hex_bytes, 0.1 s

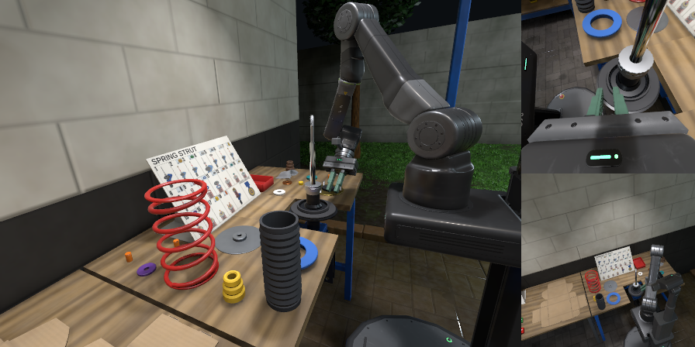R 231 330 811, -44 71 -55, -78 0 63, 17. Base. Camera 418, -2 30 95, 100 8 0

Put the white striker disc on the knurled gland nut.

76A8FE77F8008008007A7800800800
